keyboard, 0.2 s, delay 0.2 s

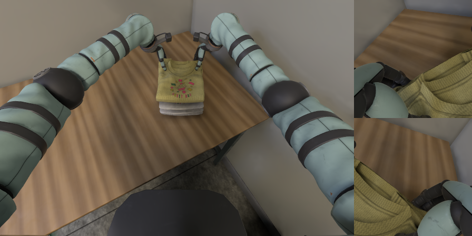R 81 461 536, -30 91 -28, -4 29 96, 31, tips 13 18 104, 17 61 105, 3 61 105. L -51 460 533, 32 91 -25, 3 -28 -96, 31, tips 12 -18 104, 18 -61 105, 3 -61 105. Base. Head 0 52. Camera 557, 0 86 51, 100 0 0

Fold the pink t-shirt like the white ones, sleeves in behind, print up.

R> w4 i1 z8 thumb 0 -3 0 index 0 2 0 middle 0 2 0 L> a1 w3 i1 z8 thumb 0 2 0 index 0 -2 0 middle 0 -2 0
